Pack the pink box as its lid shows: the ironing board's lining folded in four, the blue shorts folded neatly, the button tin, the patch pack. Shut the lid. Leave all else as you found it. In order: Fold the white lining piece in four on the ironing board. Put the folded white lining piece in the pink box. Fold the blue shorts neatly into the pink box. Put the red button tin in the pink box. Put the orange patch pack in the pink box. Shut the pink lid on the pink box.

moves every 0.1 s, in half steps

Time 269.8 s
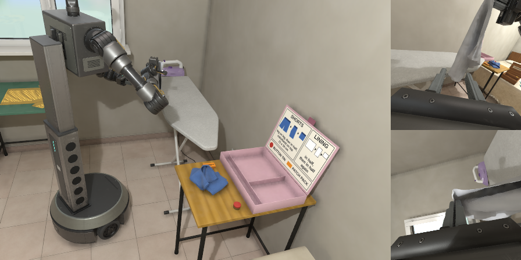C532 R450653708513500599500600499002e463663580 L410708738595508470470500405045e295662770

hold
hold
hold
hold
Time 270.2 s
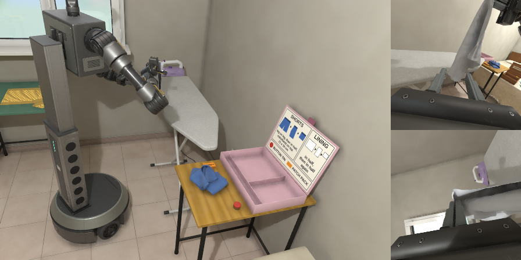C532 R450653708513500599500600499002e463663580 L410708738595508470470500405045e295662770

hold
hold
hold
L511500490500504500500
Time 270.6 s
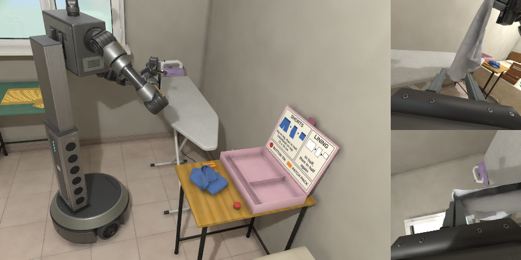C532 R450653708513500599500600499002e463663580 L410708738595508470470500405045e295662770

L523500479500508500500
L531498475500508500500
L531498475500508500500
R500500500 L529500474500508500500
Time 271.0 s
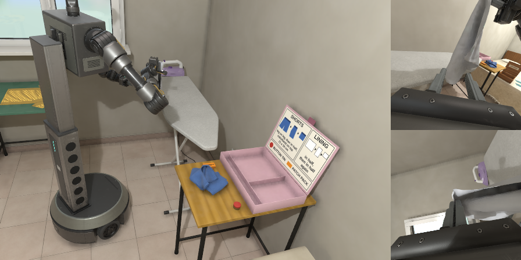C532 R450653708513500599500600499002e463663580 L415708733593508464464499407045e301663769

L529500476500508500500
L528500477500508500500
L528500477502508501500
L517500486
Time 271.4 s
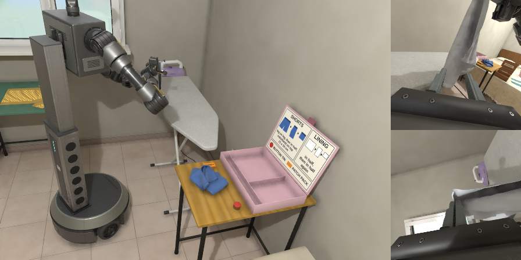C532 R450653708513500599500600499002e463663580 L421708728591508459459500409045e308664768

L505500494500502500500
hold
hold
hold
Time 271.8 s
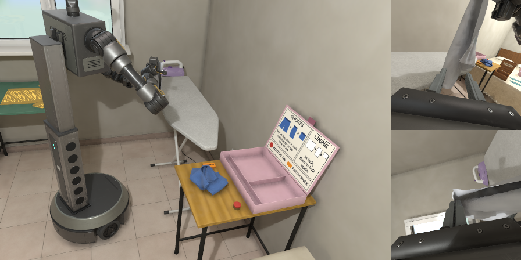C532 R450653708513500599500600500002e463663580 L422708727590508458458500409045e309664768

hold
hold
hold
hold
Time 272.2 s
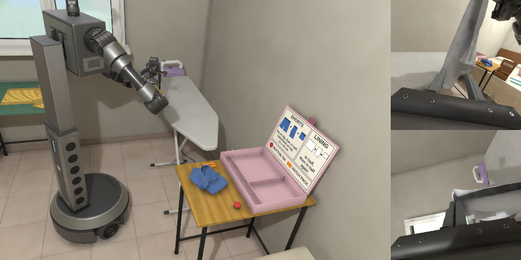C532 R450653708513500599500600500002e463663580 L422708727590508458458500409045e309664768

hold
hold
hold
L500498500488500508500
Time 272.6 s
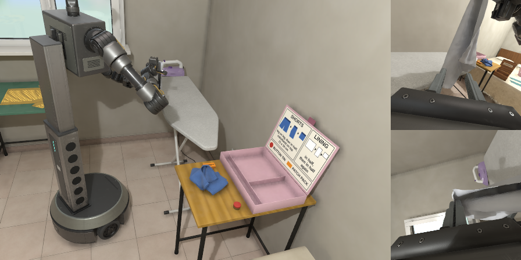C532 R450653708513500599500600499002e463663580 L422708727590508458458500409045e309664768

L500498500475500513500
L501496503468500516500
L500498500468500516500
L501498503468500516500
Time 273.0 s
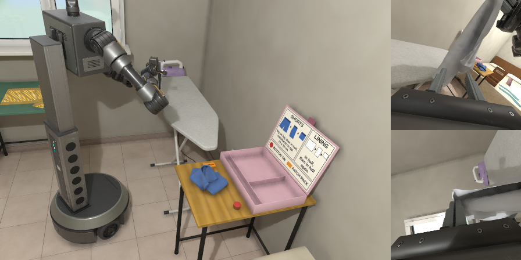C532 R450653708513500599500600499002e463663580 L422708727589509456459477412045e308664768

L500498500468500516500
L500498500469500515500
L500498500467500514500
L502496501469500515500
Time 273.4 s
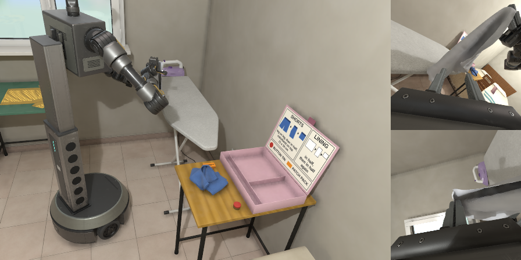C532 R450653708513500599500600499002e463663580 L422707727588509454463452420045e308664768

L500496500468500516500
L499496502468502516500
L499498502468502516500
L502498501469500515500
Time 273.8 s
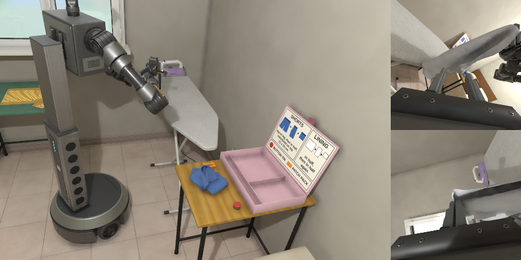C532 R450653708513500599500600499002e463663580 L422707728587509451470431434045e307665767

L500498500469500515500e503500499
L500498500468500516500
L499498502468500516500
L500498500468500516500
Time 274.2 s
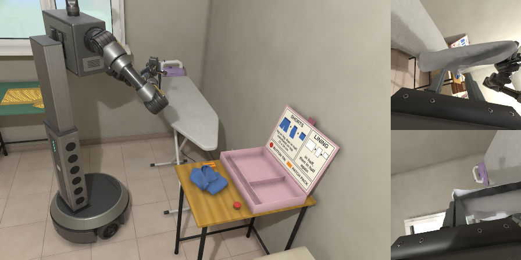C532 R450653708513500599500600499002e462663580 L422706728586507449479414453045e308665767

L499496502469500515500
L501496503469500515500
L500496500469500515500
L500496500469500515500
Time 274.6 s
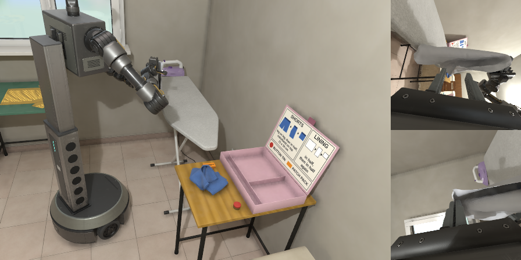C532 R450653708513500599500600499002e462663580 L422706728585505448490404474045e307666766

L500498500468502516500
L501498503468502516500
L501496503471500515500
L502496501473500516500
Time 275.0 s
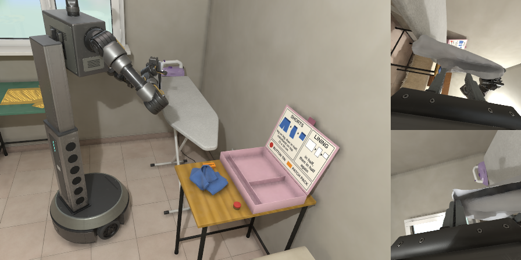C532 R450653708513500599500600499002e462663580 L422705729584503447501400496045e307668764

L501496498472502518500
L501498498472502518500
L500498500474502519500
L502498501474502519500
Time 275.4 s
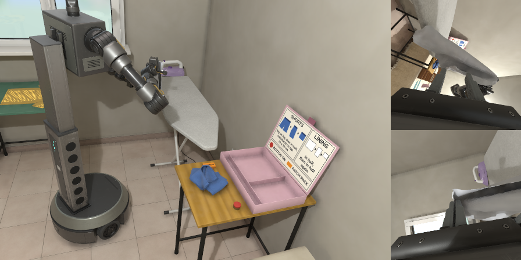C532 R450653708513500599500600500002e462663580 L423705728583504445515403516045e307668764

L502496501474502519500
L500498500474502519500
L502498501474502519500
L502498501474502519500
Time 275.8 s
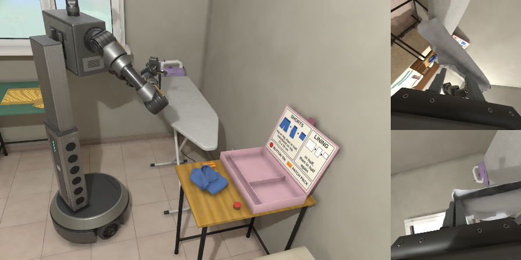C532 R450653708513500599500600499002e462663580 L423704729582505443529411535045e308668764

L502496501474502519500
L502496501474502519500
L500496500474502519500
L500496500474500519500
